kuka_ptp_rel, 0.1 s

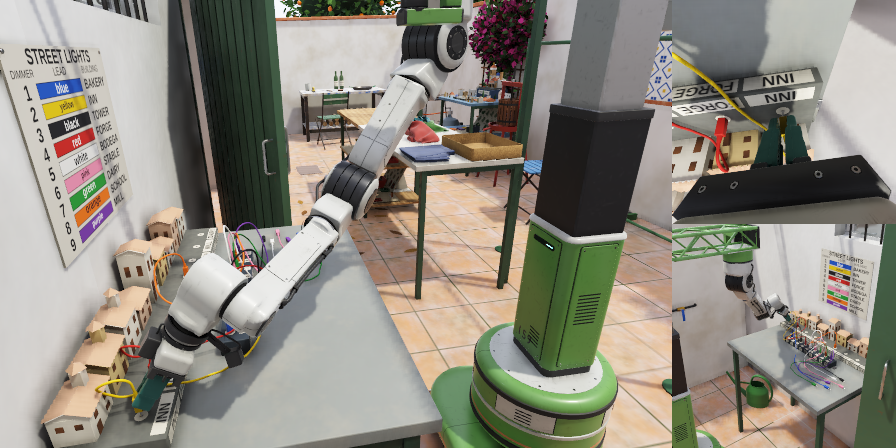R joints -30 40 -35 45 -9 -59 60, 923 382 67, 58 5 -81, -9 100 0, 11. Torso joints 592. Base. Camera 681 929 562, -12 -92 -38, -99 15 -3

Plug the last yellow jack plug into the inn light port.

PTP_REL {A1 -0.12, A2 0.11, A3 -0.06, A4 -0.58, A5 0.00, A6 0.42, A7 0.20}
GRIP(0.0)
